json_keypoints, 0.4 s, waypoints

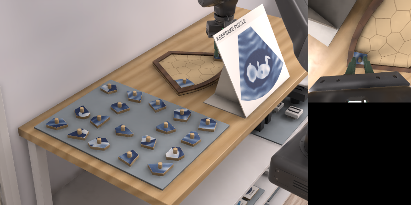R 635 -337 32, 0 0 -100, 67 75 0, 23. Base. Camera -273 1090 874, 55 -64 -53, -76 -66 1
{"arm": {"points": [635.2, -337.1, 152.0, 620.4, -353.1, 32.0, 648.8, -321.3, 31.9]}, "base": [0.0, 0.0, 0.000]}

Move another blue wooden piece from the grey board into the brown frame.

{"arm": {"points": [635.3, -336.5, 160.2, 620.4, -352.4, 40.3, 648.9, -320.6, 40.2]}, "base": [0.1, -0.1, 0.000]}
